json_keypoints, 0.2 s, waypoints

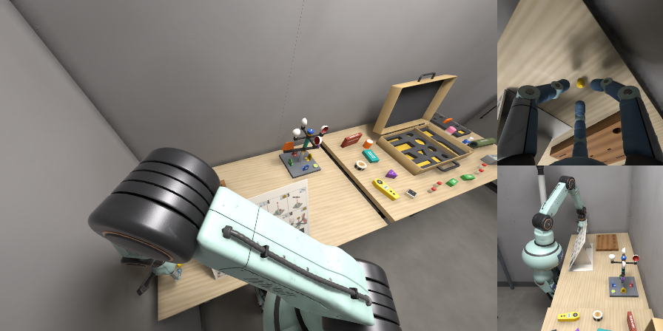R 215 426 47, 0 0 -100, 94 34 0, 37, tips 0 -27 146, 23 13 146, -23 13 146. Base. Camera 43 189 771, 60 -17 -78, -27 -96 0
{"arm": {"points": [214.8, 426.6, 167.3, 187.9, 416.3, 47.3, 241.8, 436.1, 47.3], "thumb": [0.0, -27.0, 146.2], "index": [23.5, 13.4, 146.5], "middle": [-22.7, 13.1, 146.2]}, "base": [0.0, 0.0, 0.000]}

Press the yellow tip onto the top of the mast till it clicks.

{"arm": {"points": [216.4, 425.9, 148.3, 197.6, 419.2, 28.3, 235.4, 433.1, 28.4], "thumb": [0.0, -22.0, 144.8], "index": [16.6, 9.9, 144.0], "middle": [-16.2, 9.6, 143.7]}, "base": [-0.2, 0.0, 0.000]}
